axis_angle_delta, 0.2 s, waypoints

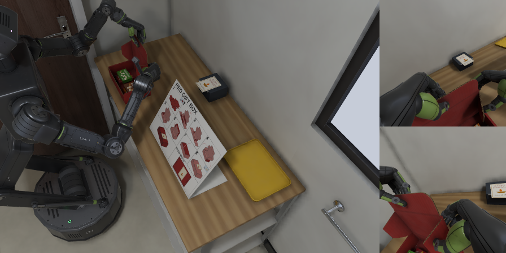R 560 66 174, -11 84 -53, 99 14 2, 37, tips 13 18 124, 21 70 125, 4 70 125, -13 71 121, -28 71 109. L 570 158 250, -2 -34 -94, -100 8 -1, 0, tips 16 -40 124, 19 -52 124, 4 -50 126, -12 -48 121, -27 -49 109. Base. Camera 224 -1043 1188, 29 54 -79, 90 -44 3

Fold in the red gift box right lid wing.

right position: 0.1 0.8 0.0; rotation: 0.06 0.12 -0.99 0.2; gripper: 3.5; thumb: 0.1 -0.2 0.0; index: 0.0 -0.5 0.0; middle: 0.0 -0.5 0.0; ring: 0.0 -0.5 0.0; little: 0.0 -0.5 0.0
left position: 0.0 0.0 -0.3; rotation: 0.16 0.83 0.53 0.4; thumb: -0.4 -2.6 -1.3; index: 0.0 1.3 -0.6; middle: 0.1 0.8 -0.4; ring: 0.0 0.4 -0.2; little: 0.0 0.0 0.0
base: 0.0 0.0 0.0
